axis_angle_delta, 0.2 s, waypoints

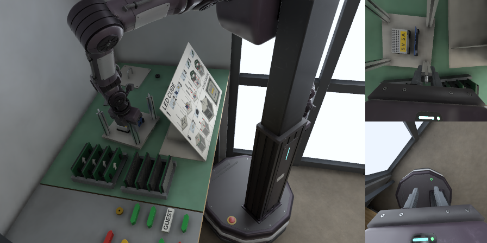R -40 -259 592, 0 0 -100, -100 0 0, 40. L 233 457 930, 10 -17 -98, -86 -50 0, 20. Base. Camera -521 695 1724, 59 -37 -72, -59 -80 -8

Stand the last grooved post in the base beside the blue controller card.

right position: 0.0 0.0 0.0
left position: 0.0 0.0 0.0; rotation: -0.99 -0.11 0.06 0.1; gripper: 3.2
base: 0.0 0.0 0.0
